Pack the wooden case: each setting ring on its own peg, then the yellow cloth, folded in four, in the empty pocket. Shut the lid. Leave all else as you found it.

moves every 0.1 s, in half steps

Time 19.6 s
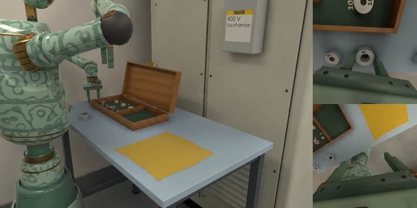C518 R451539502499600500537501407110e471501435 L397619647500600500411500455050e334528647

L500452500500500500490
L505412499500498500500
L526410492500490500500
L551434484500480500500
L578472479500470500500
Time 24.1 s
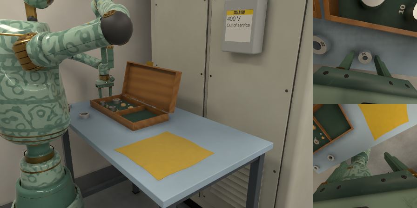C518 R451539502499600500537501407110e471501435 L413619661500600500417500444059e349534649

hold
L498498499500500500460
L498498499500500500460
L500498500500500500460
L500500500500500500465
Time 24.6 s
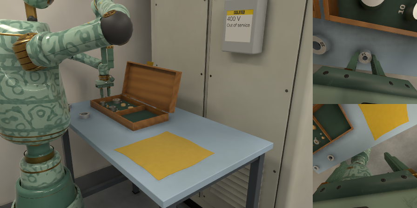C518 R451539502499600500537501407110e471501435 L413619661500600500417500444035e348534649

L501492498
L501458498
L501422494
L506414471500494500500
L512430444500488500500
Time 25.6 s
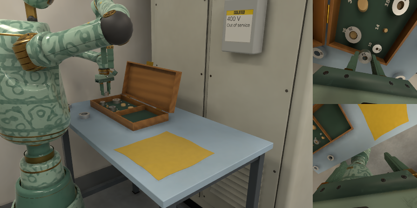C518 R451539502499600500537501407110e471501435 L420605633500600501432500426035e351531649

L522512404498478499500
L522514404497478501500
L521512410500478500500
L511508442500486500500
L504502477
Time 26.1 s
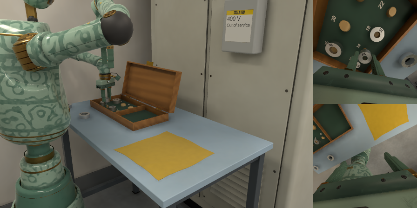C518 R451539502499600500537501407110e471501435 L425608613500600500445500416035e363537648

hold
hold
L499518502
L499534502
L499536502
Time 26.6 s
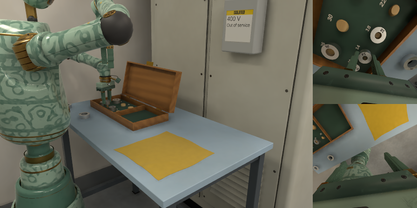C518 R451539502499600500537501407110e471501435 L425613613500600500445500416035e363539647

L500526500
L498520499
L498518499500500500510
L500512500500500500507
hold
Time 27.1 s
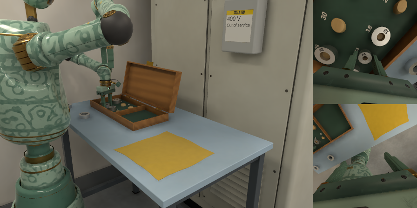C518 R451539502499600500537501407110e471501435 L425617613500600500445500416042e364541646

hold
L497490501
L499452506
L497416512500496500500
L496426519502484501500
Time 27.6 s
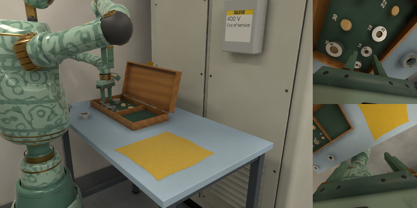C518 R451539502499600500537501407110e471501435 L424606615500600500447500415042e362537648

L493460524502472504504
L494484526501464505500
L493492531501462505500
L492496533501460505500
L491498534501460505504
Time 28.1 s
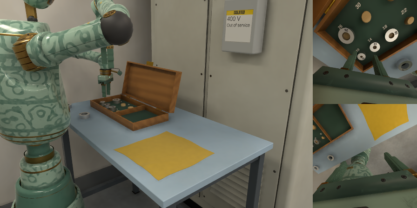C518 R451539502499600500537501407110e471501435 L423603623496600501478500402050e359535648

L491500534501460505500
L491500534501460505500
L490500536501460505500
L491500534500462504504
L491500534500462504500
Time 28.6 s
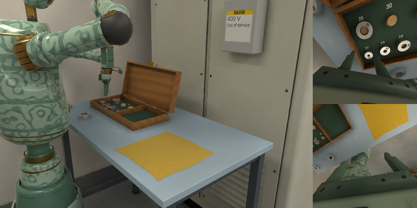C518 R451539502499600500537501407110e471501435 L420603632491600498514499401054e356534649

L491500534500462504500
L491500534500460504500
L491500534500460504505
L491500534500462504500
L492500533500462504500
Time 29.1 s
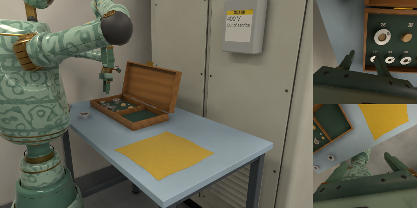C518 R451539502499600500537501407110e471501435 L418603641489599494548500412059e354534649

L492500533497460505500
L494500534498460503504
L497500533498462503500
L499500532498462503500
L501500531496460502500
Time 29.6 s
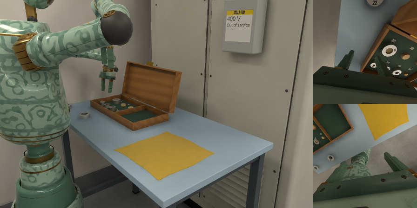C518 R451539502499600500537501407110e471501435 L417603650489598487576500435063e353534649

L503500530496460502504
L506500529496462502500
L509500528496462502500
L511500528496462502500
L511500528496460502500
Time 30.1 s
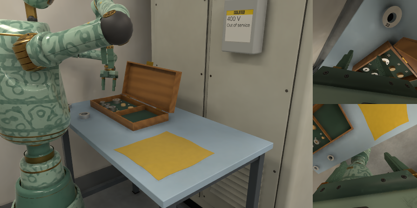C518 R451539502499600500537501407110e471501435 L420604658492597479594500466067e355536648

L515500525496460502500
L518500525497462501500
L520500526497462501500
L522500525496460500500
L526500522496460500500
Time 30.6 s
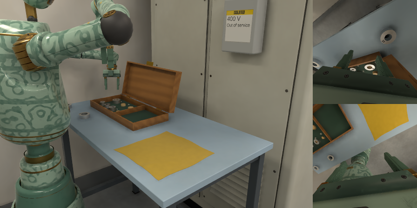C518 R451539502499600500537501407110e471501435 L424604663499597474600500498067e360538648

L528500524496462500500
L530500525497462498500
L531500523497460498500
L531500523498460499500
L531498523497460498500
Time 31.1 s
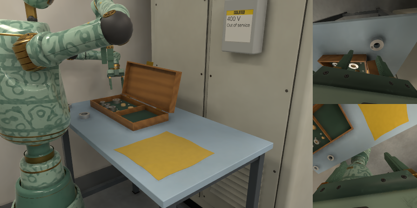C518 R451539502499600500537501407110e471501435 L433604670511595472593500537067e367540646

L531500523497462498500
L531500523497462498500
L532500524497460498500
L530500525498462496500
L517500515499476497500
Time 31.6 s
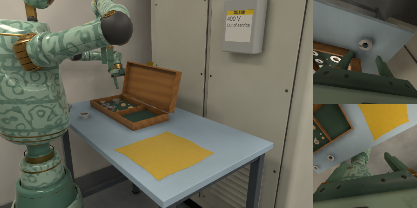C518 R451539502499600500537501407110e471501435 L441604676522594474575500566067e374542644

hold
L500498500
hold
L499506497
L494540494
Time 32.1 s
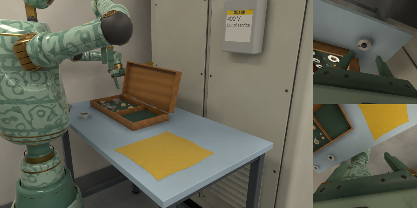C518 R451539502499600500537501407110e471501435 L441606676523594474574500567067e374542644

L491574492
L492572493
L497546498
L498518499
hold
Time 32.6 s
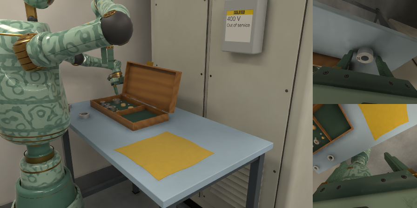C518 R451539502499600500537501407110e471501435 L440618675523594474574500567067e376548641

hold
L499500502500500500460
L500500500500500500460
L500498500500500500460
L498498499500500500490
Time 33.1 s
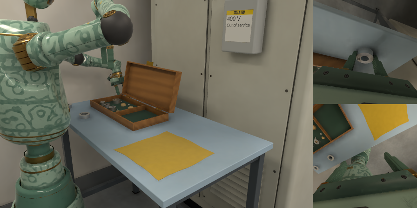C518 R451539502499600500537501407110e471501435 L440618675523594474574500567045e376548641

L498492499500500500490
L498460499500500500490
L495424497
L480410483500506500500
L463424469498512499500
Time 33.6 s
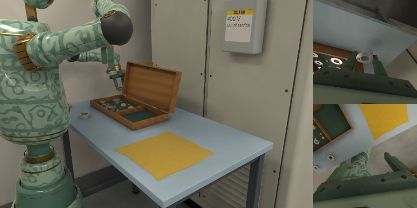C518 R451539502499600500537501407110e471501435 L437604673522594475576500565045e368543645

L442454452498520499500
L432480439497528501500
L434496431497532501500
L447504429497532501500
L483506430497532501500
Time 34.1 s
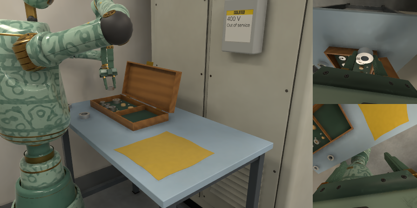C518 R451539502499600500537501407110e471501435 L422602657515594470590500544045e349537648

L519506437498532499500
L526504460500522500500
hold
hold
hold
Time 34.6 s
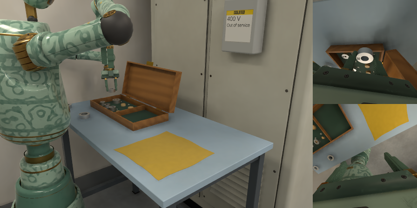C518 R451539502499600500537501407110e471501435 L426602651511594468594500533045e352539648

hold
B500499500
B500495500
B499487500
B497477500
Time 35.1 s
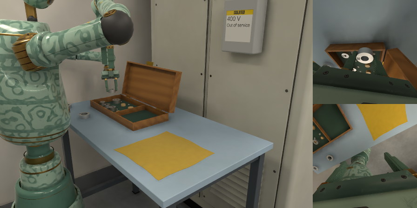C518 R452539500499600500538500407110e472501433 L427603648511594467594500533045e352539645

B496468499
L500494493 B496460499
B495454499
B494449500
B493445499
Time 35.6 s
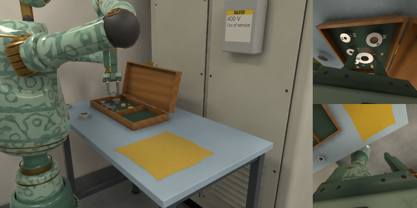C518 R458539477499600500537500407110e477501412 L434603625511594468594500533045e358539625

B494444499
B494444499
B494446499
B494450499
B495456500
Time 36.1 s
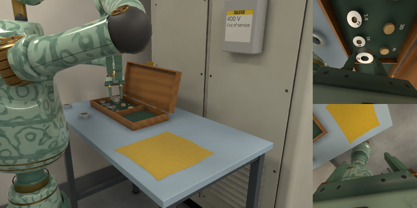C518 R466539449499600501537501407110e485501384 L442602597511594468595500532045e367539597

B496463500
B497472500
B498481499
hold
hold
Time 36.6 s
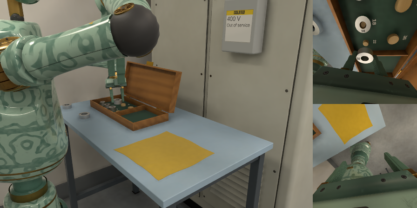C518 R469539438499600501537501407110e488501371 L445602586511594468595500532045e370539585

hold
hold
hold
L499524495
L496552495
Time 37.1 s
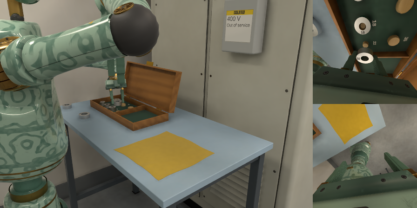C518 R469539438499600500537501407110e488501371 L445606586511594468595500532045e371539585

L496556495
L499542497
L499532497
L498526499501500498510
L498516499500500500506
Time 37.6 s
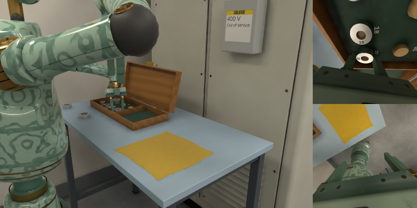C518 R469539439499600500537501407110e488501371 L444616586511594468595500532053e372544583

hold
hold
L498492499
L496454500
L486420496501502498514
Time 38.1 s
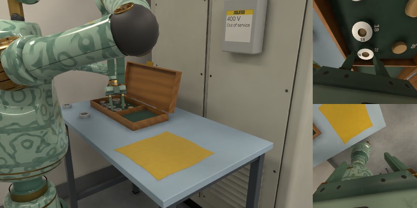C518 R469539439499600500537501407110e488501371 L444611586511594468595500532054e371543584

L457426491508510502500
L429456483516520505515
L406484479520524505500
L393500476522528506500
L390506474522528506500
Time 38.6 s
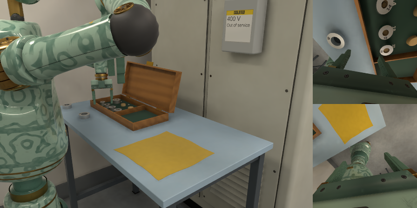C518 R469539439499600500537501407110e488501371 L426603582504598481599499516081e354529585

L390506474523528504500
L390506477524528503500
L398504477523526500500
L436502483513516501500
L476500493
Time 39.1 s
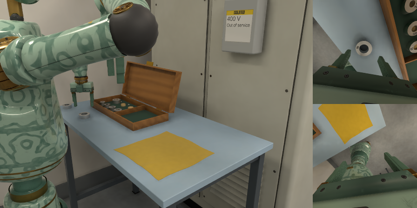C518 R469539438499600500537501407110e488501371 L401604576500600500600500494081e340511580

hold
L502500501500500500500
hold
hold
hold
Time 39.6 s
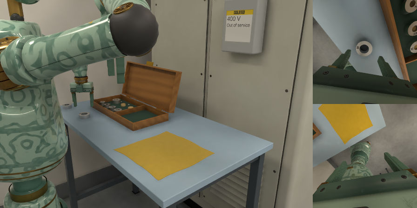C518 R469539439499600500537501407110e488501371 L401604577500600500600500494081e339511579

hold
L496542502
L494580503
L495578501
L497548501
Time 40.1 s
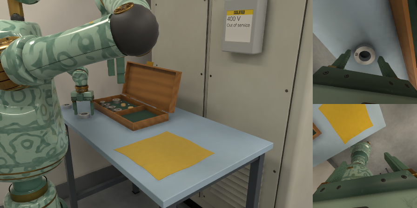C518 R469539439499600500537501407110e488501371 L400618577500600500600500494081e343517582

L498520499
hold
L500500500
L500500500500500500460
L500500500500500500460
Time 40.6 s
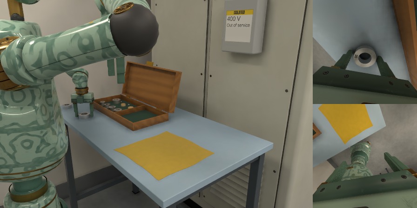C518 R469539439499600500537501407110e488501371 L400619577500600500600500494060e344519582

L500498500500500500460
L500498500500500500490
L500492500500500500490
L502454501500500500490
L510416503
L532410512
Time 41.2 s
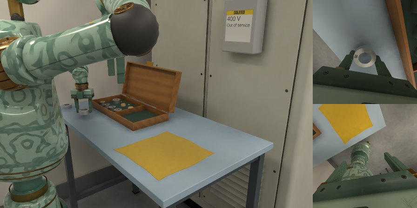C518 R469539439499600500537501407110e488501371 L401611578500600500600500494060e341514581

L560430524
L584464536
L598492539
L601508541501502498500
L601510541e579580512
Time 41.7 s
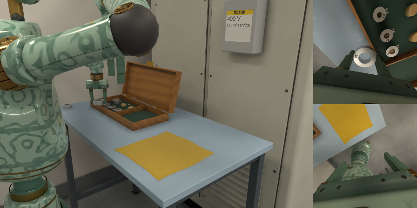C518 R469539439499600500537501407110e488501371 L419602585500600499600500494060e352527584

L601512541e589568506
L603510542e597554502
L603510542
L601510541
L601512541
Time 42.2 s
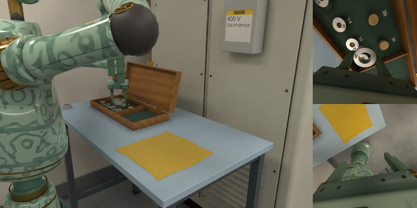C518 R469539439499600500537501407110e488501371 L448606597500600499600500493060e377541584

L595510540
L559504526
L522498511
hold
hold
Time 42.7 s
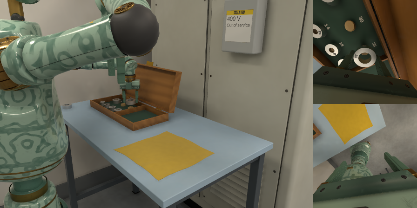C518 R469539439499600500537501407110e488501371 L461608602500600500600500493060e392544580

hold
hold
L498516499
L497532501
L497534501
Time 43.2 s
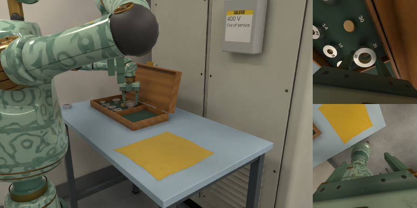C518 R469539439499600500537501407110e488501371 L461611602500600500600500493060e393545580

L499524502
L500520500
L498518499502500501510
L498512499500500500506
L498502499500500500500
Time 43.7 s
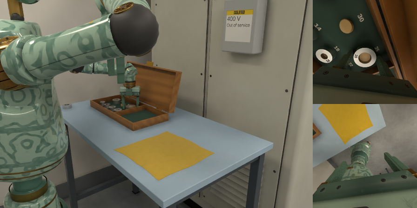C518 R469539439499600500537501407110e488501371 L461617603500600500600500493065e394548579

hold
L498492499
L495454501
L482416503500502500503
L446422510500512500500
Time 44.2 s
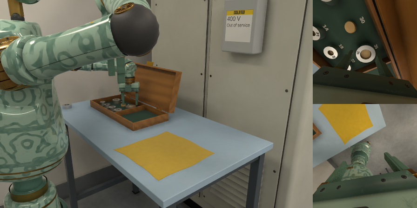C518 R469539439499600500537501407110e488501371 L459608603500600500600500492069e390544581

L408456513500524500503
L388484517499530502500
L382498518499530502503
L382502518497528501500
L382500518497528501500
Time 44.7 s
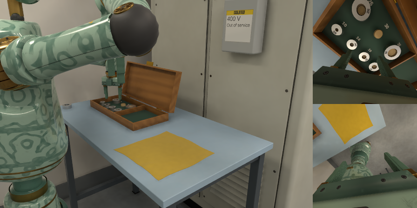C518 R469539439499600500537501407110e488501371 L435603607500600501596500471075e364534585

L382500518497528501500
L382502518500530500500
L383502517500530500500
L385500518499528502503
L384500519499528502500
